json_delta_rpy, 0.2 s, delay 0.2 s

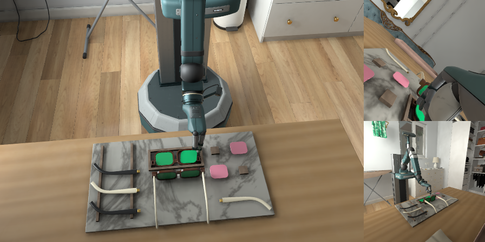R 702 -56 46, 42 -5 -91, 90 -10 43, 0, tips 21 44 80, 17 48 124, 6 43 75. Base. Camera 1157 -162 846, -58 7 -81, 13 99 0

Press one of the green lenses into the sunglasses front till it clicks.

{"arm": {"position": {"x": -0.7, "y": -1.5, "z": -4.0}}}
